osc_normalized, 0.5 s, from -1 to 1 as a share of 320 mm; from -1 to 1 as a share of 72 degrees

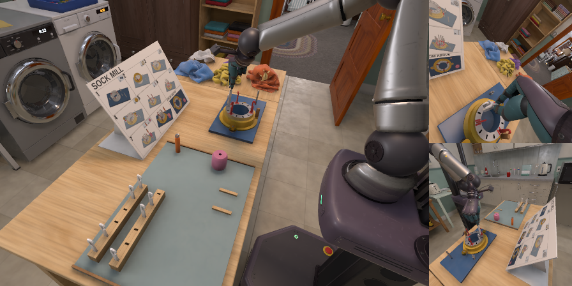R 554 -270 189, 3 -5 -100, 51 -86 5, 0, tips 15 37 125, 17 51 125, 6 45 63, -10 43 56, -22 42 51. Base. Camera 286 516 624, 28 -69 -67, -90 -43 7

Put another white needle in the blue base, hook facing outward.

[0.000, 0.001, -0.034, -0.002, -0.005, -0.001, 1.00, 0.000, 0.000, 0.000, 0.000, 0.000, 0.000, 0.000, 0.000, 0.000, 0.000, 0.000, 0.000, 0.000, 0.000, 0.000, 0.000, 0.000, 0.000]
